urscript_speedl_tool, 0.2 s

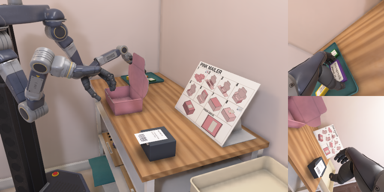R -148 311 797, 56 82 -14, 70 -37 61, 47, tips 15 16 124, 21 78 126, 4 78 126, -13 78 122, -28 81 109. L -43 510 1621, 0 100 0, -91 0 -41, 75, tips 16 0 125, 21 -90 125, 4 -91 125, -13 -90 121, -27 -87 109. Base. Camera 1419, 0 38 93, 100 0 0

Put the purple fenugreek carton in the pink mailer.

speedl(in_tool([0.000, 0.000, 0.000, 0.00, 0.00, 0.00]), a=5) # right
rq_move(131) # right
set_thumb([0.000, 0.000, 0.000]) # right
set_index([0.000, 0.000, 0.000]) # right
set_middle([0.000, 0.000, 0.000]) # right
set_ring([0.000, 0.000, 0.000]) # right
set_little([0.000, 0.000, 0.000]) # right
speedl(in_tool([0.017, 0.096, -0.187, 0.00, 0.00, 0.00]), a=5) # left
rq_move(97) # left
set_thumb([0.001, -0.014, 0.001]) # left
set_index([0.000, 0.010, 0.001]) # left
set_middle([0.000, 0.011, 0.002]) # left
set_ring([0.000, 0.007, 0.000]) # left
set_little([0.000, 0.000, 0.000]) # left
set_base([0.000, 0.000, 0.00])
